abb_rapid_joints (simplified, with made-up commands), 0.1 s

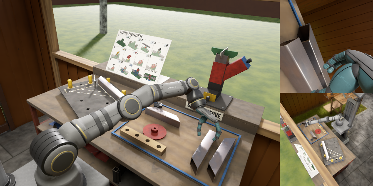R joints 8 75 -41 24 -14 90 61, 534 -298 79, -45 -16 -88, 0 -99 17, 50, tips 13 8 104, 18 71 105, 4 71 105. Torso joints 459. Base. Camera -132 -422 604, 72 50 -48, 59 -81 4
MoveAbsJ [8.2,75.0,-41.0,24.0,-13.8,90.3,60.8], v10, fine, tool0;
g_MoveTo 50.2;
Set_thumb [12.7,8.0,104.3];
Set_index [17.6,70.6,105.5];
Set_middle [3.5,70.9,105.4];
Set_torso [458.8];
Set_base [0.0,0.0,0.0];

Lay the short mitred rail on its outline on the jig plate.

MoveAbsJ [5.2,72.4,-41.4,32.4,-14.3,86.0,62.5], v400, fine, tool0;
g_MoveTo 50.6;
Set_thumb [12.8,7.7,104.3];
Set_index [17.5,70.8,105.4];
Set_middle [3.6,71.1,105.5];
Set_base [0.1,0.1,0.0];
